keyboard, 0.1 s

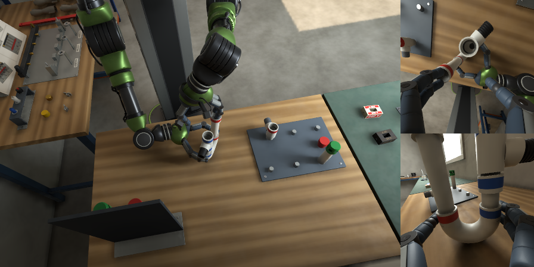R -18 760 395, 92 11 -37, -37 -2 -93, 97, tips 0 -55 145, 12 60 146, -12 59 146. L -42 618 412, 4 100 1, -96 4 -29, 75, tips 0 42 145, 12 -49 145, -12 -50 145. Base. Camera 810, -6 87 50, 100 7 0

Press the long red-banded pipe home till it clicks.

R> x15 L> r3 x15 index 0 2 0 middle 0 2 0
